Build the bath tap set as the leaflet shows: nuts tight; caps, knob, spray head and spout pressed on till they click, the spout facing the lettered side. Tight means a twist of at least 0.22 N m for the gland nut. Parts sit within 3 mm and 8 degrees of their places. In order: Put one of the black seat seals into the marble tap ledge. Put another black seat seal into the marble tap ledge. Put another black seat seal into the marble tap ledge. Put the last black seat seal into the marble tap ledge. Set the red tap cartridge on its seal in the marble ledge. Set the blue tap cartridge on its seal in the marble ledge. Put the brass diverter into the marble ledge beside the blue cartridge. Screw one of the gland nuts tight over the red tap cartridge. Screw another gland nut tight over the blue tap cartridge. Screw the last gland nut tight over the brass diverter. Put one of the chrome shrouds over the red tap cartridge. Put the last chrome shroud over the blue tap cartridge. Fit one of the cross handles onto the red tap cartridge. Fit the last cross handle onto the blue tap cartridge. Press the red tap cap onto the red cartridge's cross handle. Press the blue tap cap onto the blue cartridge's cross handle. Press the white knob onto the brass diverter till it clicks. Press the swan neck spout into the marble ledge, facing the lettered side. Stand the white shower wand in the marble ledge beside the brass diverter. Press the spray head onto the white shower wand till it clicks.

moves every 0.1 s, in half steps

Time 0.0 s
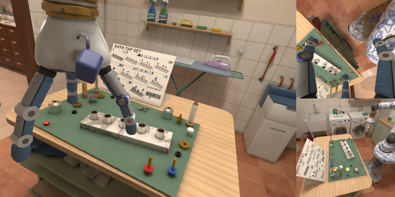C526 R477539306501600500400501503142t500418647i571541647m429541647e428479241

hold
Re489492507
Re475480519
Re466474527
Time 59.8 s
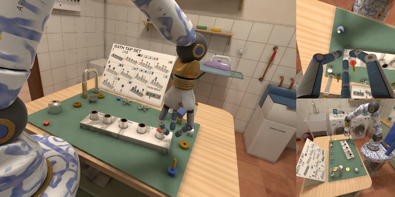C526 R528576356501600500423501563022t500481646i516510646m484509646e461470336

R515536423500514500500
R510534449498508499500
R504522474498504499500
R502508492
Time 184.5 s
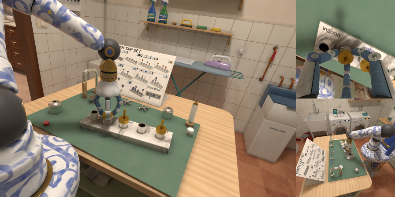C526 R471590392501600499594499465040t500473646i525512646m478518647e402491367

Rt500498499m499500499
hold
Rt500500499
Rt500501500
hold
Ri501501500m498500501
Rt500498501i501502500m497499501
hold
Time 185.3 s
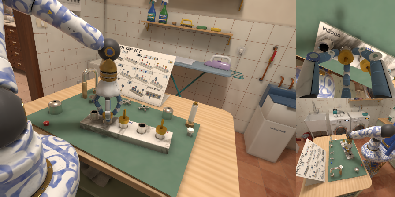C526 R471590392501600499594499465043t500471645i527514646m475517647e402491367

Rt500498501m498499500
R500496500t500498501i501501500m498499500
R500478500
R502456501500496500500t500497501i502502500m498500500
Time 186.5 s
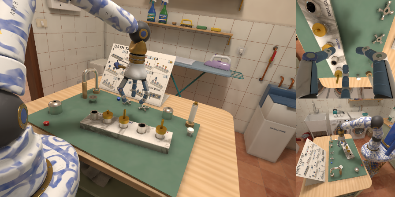C526 R494575403501600499585500553060t500462647i533519647m467519647e426484368

R575514533500408500500i502501500e579516522
R575514533500408500500t500499500e576518519
R575514535502406501500e576524519
R577514536502406501500e577530517
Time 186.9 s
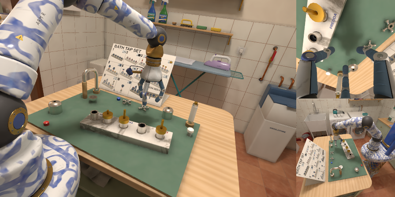C526 R510578410500600498534502594064t500460647i535520647m465520647e442489373

R581516537503408499500e581536516
R586518539503408499500e585546515
R587522541502414501500
R586526541502424501500
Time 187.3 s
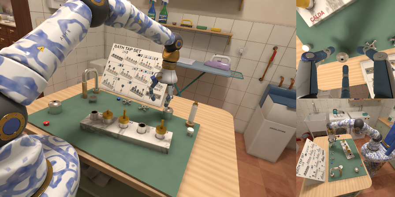C526 R529582419500600498463502593064t500460647i535520647m465520647e460498377

R568532531503446499500
R544532519503468499500
R520520511503484499500
R507508504
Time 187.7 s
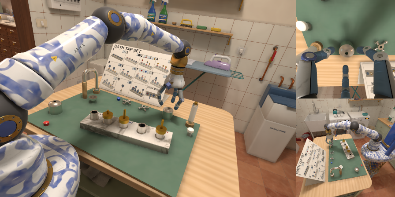C526 R538587423500600499444501583064t500460647i535520647m465520647e471508378

hold
hold
hold
hold
R499514504
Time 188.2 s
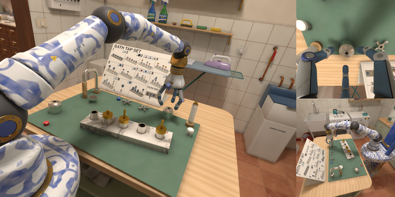C526 R537587423501600499444501583064t500460647i535520647m465520647e471508378

R498530508
R498542508
R499544504
R500538500
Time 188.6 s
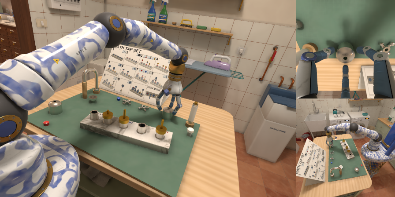C526 R537595424501600499444501583064t500460647i535520647m465520647e472511379

R500528500
R500516500
R500506500
hold
Rt500503500i498499500m503499500
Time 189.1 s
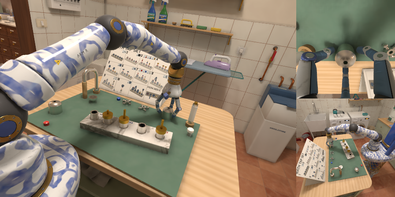C526 R537599424501600499444501583064t500460647i535520647m465520647e472513380

Rt500505500i496498500m505498500
Rt500505500
Rt500505500i496498500m504497500
Rt500505500i496498500m504497500
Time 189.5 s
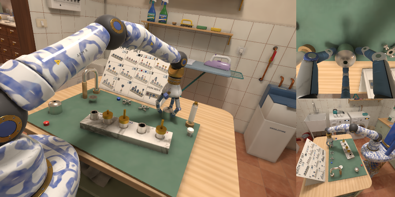C526 R537598424501600499444501583055t500465647i531518647m469518647e472513380

Rt500505500i496498500m504497500
Rt500501500i496498500m505497500
Rt500502500i499499500m501499500
Rt500506498i494496498m506497498
Rt500511496i489494496m511494495
Rt500513496i486492495m515492494
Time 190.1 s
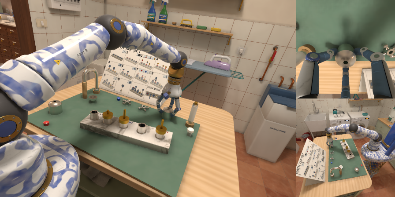C526 R537599424501600499444501583047t500469646i528516646m473516646e472513380

Rt500512496i486492495
Rm513492495
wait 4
R498498499
hold
hold
hold
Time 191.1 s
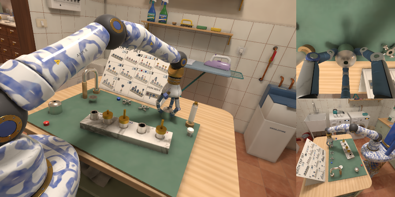C526 R537598424501600499444501583046t500469646i528516646m474516646e472513380

R499476496
R497450489500498500500
R489428463500490500500e477444482
R480418432499482502500e463420467
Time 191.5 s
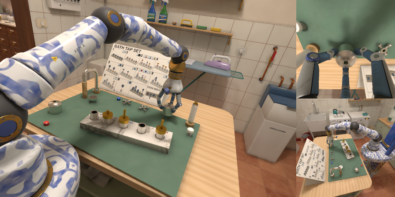C526 R536590421501600500442501581046t500469646i528516646m474516646e470506378

R473418409499474502500e457406452
R469424395500470500500
R468428391498468499500
R467430388497468501500
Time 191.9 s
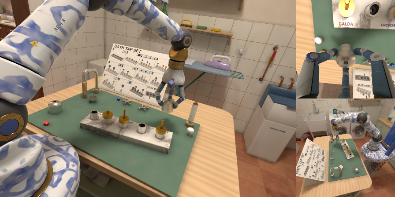C526 R531574401501600501427501568046t500469646i528516646m474516646e461486365

R468434393497470501500
R472442400497476501500
R476464419497482501500
R482486439497490501500e482478465
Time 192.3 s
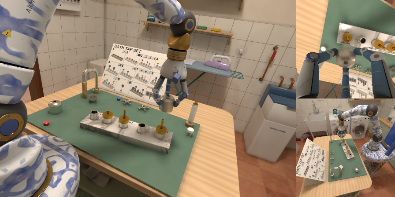C526 R525563382501600501417501555046t500469646i528516646m474516646e454473348

R490498467
hold
R501498498497500501500
hold
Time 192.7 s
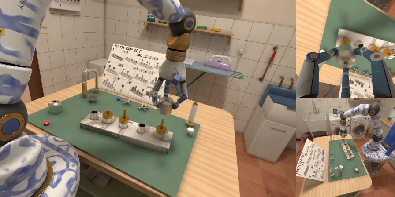C526 R524563376501600500415501553046t500469646i528516646m474516646e453472346

hold
R501516498
R501532496497498501500
R501538498
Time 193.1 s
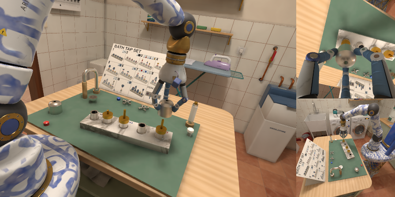C526 R524566376500600498415501552046t500469646i528516646m474516646e454473348

R500534500
R501534498
R501534498
R500536500
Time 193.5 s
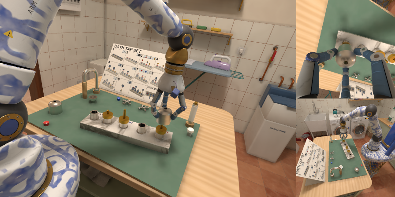C526 R524574376500600498414501552046t500469646i528516646m474516646e456475351

R497538501
R498540499
R501540498
R500540500
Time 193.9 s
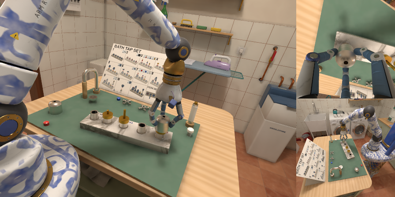C526 R524582376500600498414501552046t500469646i528516646m474515646e458477354

R500540500
R501538498t500510497i486491495m513491495
R501532498
R501520498
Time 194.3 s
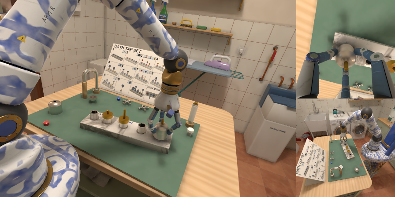C526 R524590376500600498414501552046t500470646i527517646m473515646e461480356

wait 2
Rt500508498i490493496m510493496
Rt500503499i496498499m504498499
Rt500499500i501500500m499500500
Rt500499500i501500500m499500500
Rt500498500i502500500m499500500
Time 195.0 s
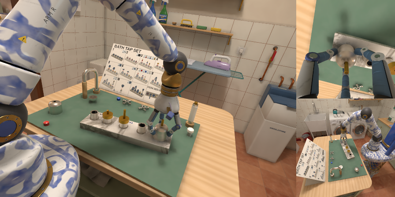C526 R524591376500600498414501552050t500469646i529518646m471517647e461480357

Rt500497500i502501500m498501500
Rt500494500i505503500m495503500
Rt500494500i504502500m495503500
hold
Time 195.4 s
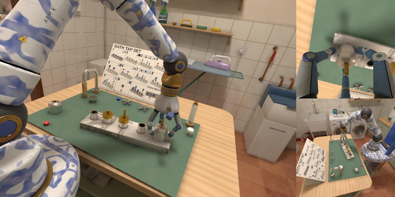C526 R524591376500600498414501552061t500462646i533520647m467519647e461480356

Rm499501500
hold
hold
R500478500e487494500
R499452502
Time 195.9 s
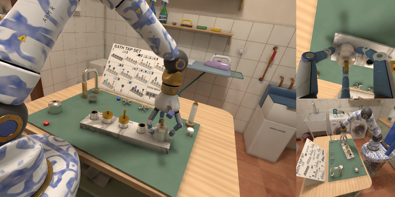C526 R524588376500600498414501552062t500461646i534520647m466520647e460480356

R494422504
R485408506t500499500i501500500m499500500
R448426519500498500500
R406456530t500499500
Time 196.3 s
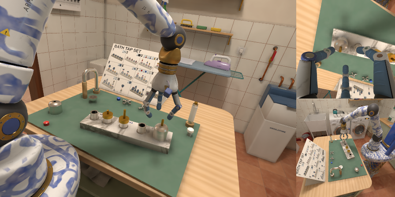C526 R517572378501600499414501551063t500461646i534520647m466520647e453473349

R383486537498496499500
R378502540497494501500
R378508540499494502500e453484470
R378508540
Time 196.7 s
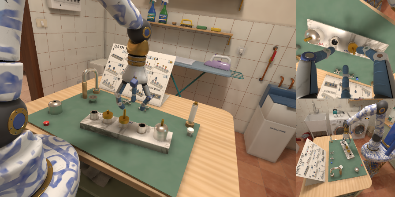C526 R495572385501600498413502549064t500460646i534520647m466520647e441467340

R376508539499494502500
R378510538499494502500
R378510540501494503500
R378508540501494503500
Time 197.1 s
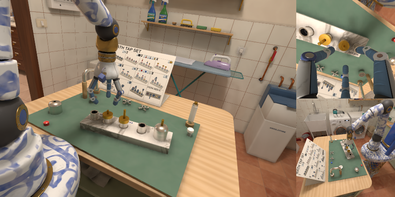C526 R469574393502600499411502546064t500460646i534520647m466520647e435465335

R378508538501492503500
R378510540
R378510540499494502500
R378508540499494502500e459510522
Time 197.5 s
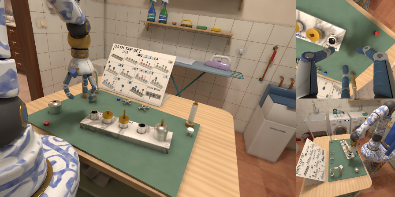C526 R440576402502600499409502541064t500460646i534520647m466520647e429466337

R378510540501494503500e454512525
R378512540501494503500
R387524537
R401536533502496501500
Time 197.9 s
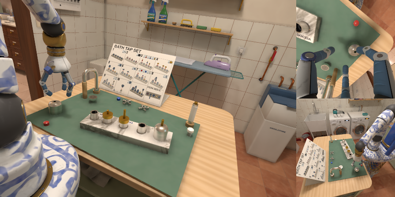C526 R416580410501600499407502538064t500460646i534520647m465520647e419469343

R432544522
R465544512
R488530504
hold
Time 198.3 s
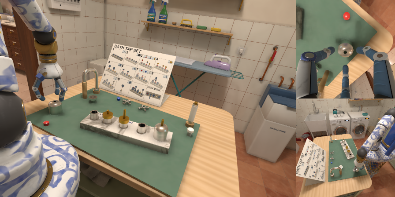C526 R409587412501600499407501537064t500460646i534520647m465520647e414473349

hold
hold
R503524499
R503546499499500502500
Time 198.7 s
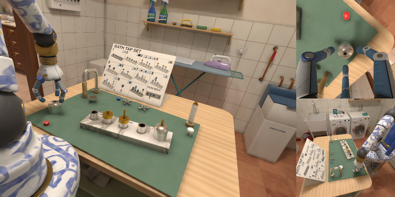C526 R409589412501600500407501537064t500460646i534520647m465520647e413474349

R503554499
R502546501
R501528498
R501508498502500501500
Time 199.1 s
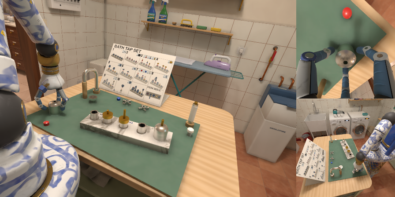C526 R409599412500600499407501537064t500460646i534520647m465520647e412477355

hold
R500498500t500502500i498499500m502499500
Rt500505500i496498500m504498500
hold
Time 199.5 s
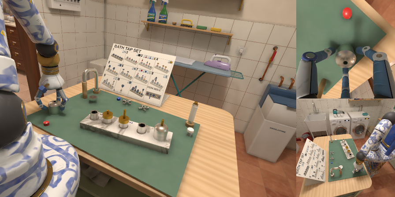C526 R409598411500600500407500537058t500463646i532519647m468519647e412477355

Rt500505500i496498500m504498500
Rt500504500i496498500m504498500
Rt500504500i496498500m504497500
Rt500499500i496498500m504497500
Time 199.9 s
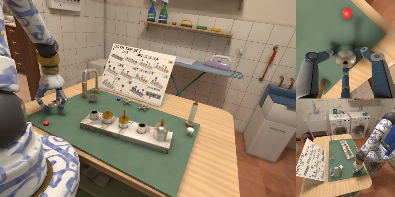C526 R409598411500600500407500537050t500467647i528517647m472516647e412477355

Rt500499500i500499500m504497500
Rt500503499i498498499m502499499
Rt500508498i492495497m508496497
Rt500512497i486493495m513493495
Rt500512497i485492495m514492495
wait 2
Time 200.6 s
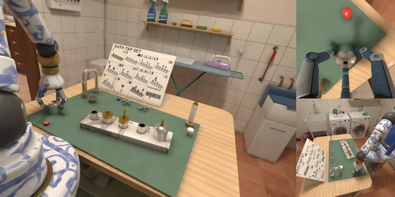C526 R409598411500600500407500537046t500468646i527516646m474515646e412477355

R504476499e501492485
R514452496e510480470
R545436485500502500500e529470457
R578432475500504500500
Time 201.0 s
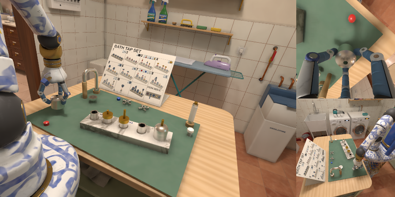C526 R413590410500600500407500537046t500468646i527516646m474515646e415473349

R604438467500506500500
R616446462498508499500
R622452462498510499500
R622454462498510499500
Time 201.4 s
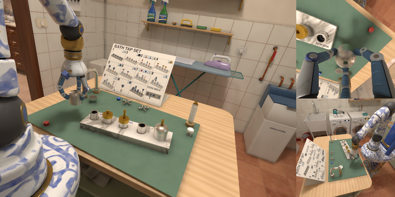C526 R439577403499600500410499543046t500468646i527516646m474515646e427467338

R622454460498508499500
R622454460499508497500
R624454461499510497500
R622454460499508497500
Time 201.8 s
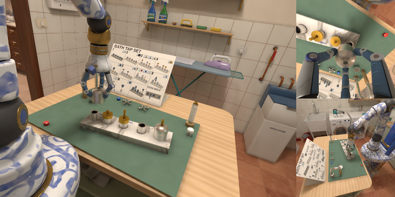C526 R464568395499600500413499549046t500468646i527516646m474515646e435464331

R620458461499508497500
R611464465498506499500
R589482472498504499500
R563500481
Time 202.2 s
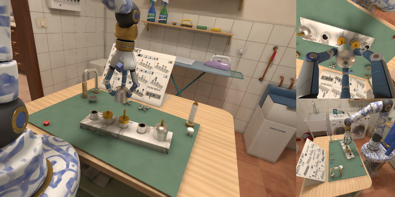C526 R485562388499600500414499552046t500468646i527516646m474515646e439464330

R535504488499502497500e498504518
hold
hold
hold
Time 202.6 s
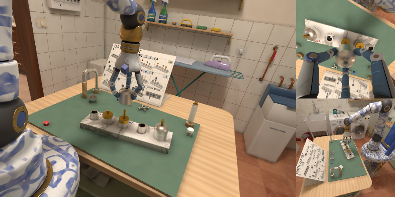C526 R488563387500600499415500552046t500468646i527516646m474515646e439465333

R499516497
R497532497501500498500i487491495m514494495
R499536497
R499532497
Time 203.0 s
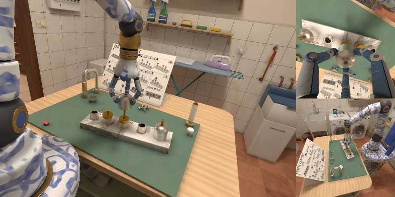C526 R488569387501600499415501552046t500468646i527516646m474516646e439466335

R500532500
R500536500
R500538500
R500540500
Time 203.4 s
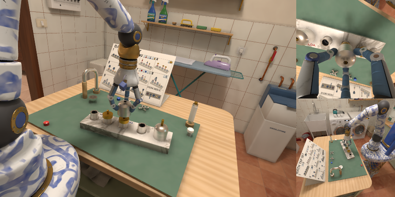C526 R487577387501600499415501552046t500468646i527516646m474516646e439467340

R501540498
R501540498
R500538500
R501540498
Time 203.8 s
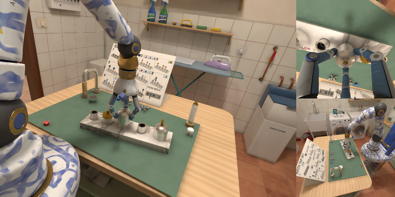C526 R488586387501600499415501552046t500469646i527516646m474516646e440469346

R500538500t500511496i486493495m513492495
R499532497
R499518497
hold
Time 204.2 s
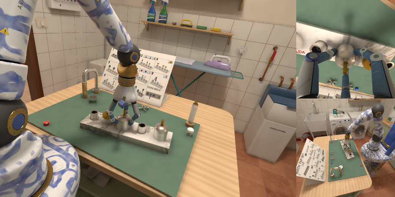C526 R488591387501600500415501552046t500469646i526517646m473515646e441472350

R500502500
R500502500498500499500
hold
hold
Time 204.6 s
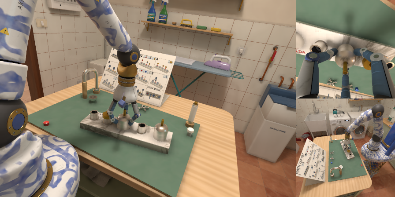C526 R488591387501600499415501552046t500469646i526517646m474515646e441472350

Rt500508498i490493497m511495497
Rt500503499i497498499m504498499
Rt500499500i501500500m499500500
Rt500499500i501501500m499501500
Rt500498500i501501500m498501500
Rt500498500i502501500m498501500
Rt500495500i505502500m495503500
